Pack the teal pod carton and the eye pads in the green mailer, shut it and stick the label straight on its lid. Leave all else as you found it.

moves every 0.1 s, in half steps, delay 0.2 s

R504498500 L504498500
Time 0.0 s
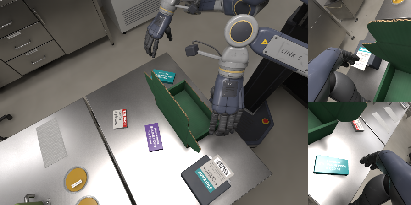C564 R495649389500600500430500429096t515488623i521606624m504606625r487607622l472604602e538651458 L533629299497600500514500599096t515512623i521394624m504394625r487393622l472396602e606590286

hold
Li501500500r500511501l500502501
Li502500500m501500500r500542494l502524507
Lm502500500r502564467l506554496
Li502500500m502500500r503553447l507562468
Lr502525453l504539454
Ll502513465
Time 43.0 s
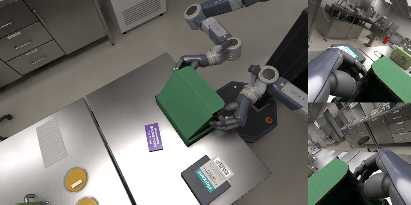C564 R511651345443535426418486556001t517541625i525559626m506554625r490543556l478542551e538655438 L537651301407535488492514599001t519460624i526442627m506447625r490457556l478458551e633653279

R498502502 L502502496i498508497m500502499
R500502500t497507498i498494498m500497499 L502502498t497493497
Rt499502499i500498499m500499499 Lt497493498i498507498
Rt501499500i500501500m500501500 Lt497493498m500501500
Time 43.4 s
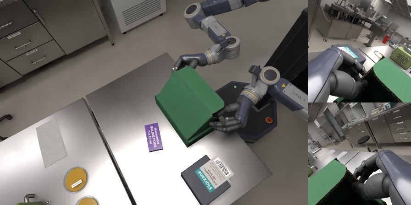C564 R510651346444536425418486555001t515540625i524558627m506554625r490543556l478542551e538655440 L537651299407536488493514599001t517461624i525443626m506447625r490457556l478458551e635656280

Rt501498500i500503500m500502500
Rt500497500i500504500m500504500 Lt498494498r500500501
R500502500t500496500i500504500m500505500
Rt499491500i500507499m500510500r500498503l501498502
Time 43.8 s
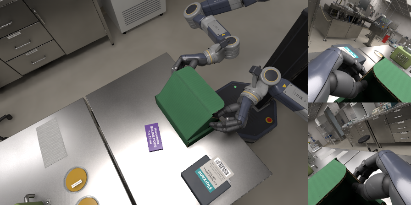C564 R510651346445537425417486554004t516539625i525560627m506555625r490543556l478542551e538655440 L537651299408536489494514599002t516461624i525443626m506447625r490457556l478458551e636656280

Ri499505499m500507500r500498506l500499503 Ll501501501
Ri499501499m500504500r500499505l501498506
Rr500499503l500499504
R502498502i500497500r500500502
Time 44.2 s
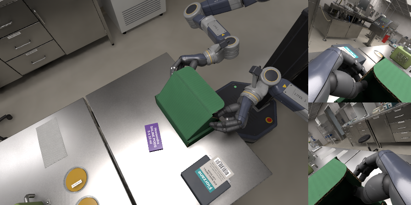C564 R510652346445537425417486554016t515533625i524566626m506563625r490542557l478541552e538655441 L537651299407536489494514599002t516461624i525443626m506447625r490457557l478458551e636656280

R508498506r500500502l500500502
R516498510r500500502
R530500518r500500502e514522506
R538500526r500500502l500500502e522534512
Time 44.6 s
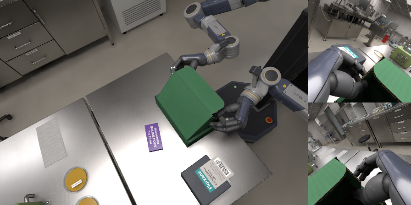C564 R510652346445537425417486554020t515529625i524565626m506565625r490541563l478539557e538655441 L537651299407536489494514599002t516461624i525443626m506447625r490457557l478459552e636656280

R528496542r500500502e522526530
R512492554502500500500t500497500i500504500m500503500e516508552
R494480554508496500500t500492500i500508500m500508500l501500500e507486562 Lt497494498m501500500r500501500
R478462544516490500500t500497500i500503500m500503500e494464558
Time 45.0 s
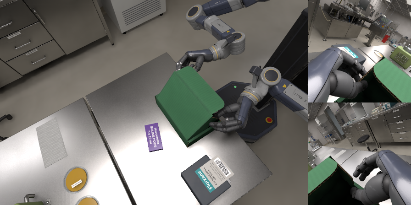C564 R517651352445537425417486554020t515529625i524564626m506565625r490541565l478539559e542660444 L537651299407536489494514599002t516461624i525443626m506447625r490457557l478459552e636656280

R472436518528482500500t500491500i500509500m500509500e472434532
R478418490540476500500t500489500i500511500m500511500e454408500
R488414468548472500500e448392476
R498422456550472500500e454390458
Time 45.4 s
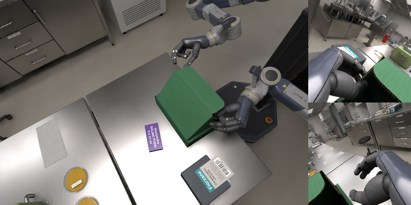C564 R513643361451547426413480545031t515524625i524570626m506570625r490541566l479540559e540652456 L537651300408536489494514599002t516461624i525443626m507447625r490458557l478459552e636656280

R510436444550470502500e464398446
R517448434550468500500e473408434
R523460428548468500500e483416426 Le500500500
R525472426548468502500e493422422
